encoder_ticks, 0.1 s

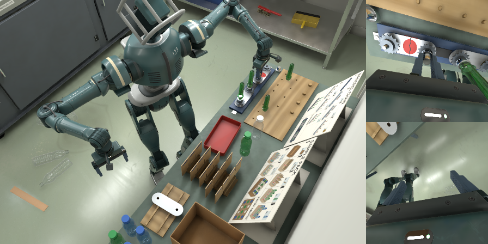R joints 65 87 -54 114 -87 100 -153, 356 -419 199, 0 0 -100, 0 -100 0, 110. L joints 84 114 -99 118 85 -77 25, 233 516 83, -1 0 -100, 34 -94 0, 19. Torso joints 430. Base. Camera 1091 -471 1350, -52 29 -80, 55 83 -6
2785,3036,1432,3350,1061,3189,312,110,3001,3344,926,3395,3019,1177,2332,19,430,0,0,2048

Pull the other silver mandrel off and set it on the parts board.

2784,3040,1432,3350,1063,3186,309,110,3002,3351,943,3402,3026,1159,2332,9,430,0,0,2048
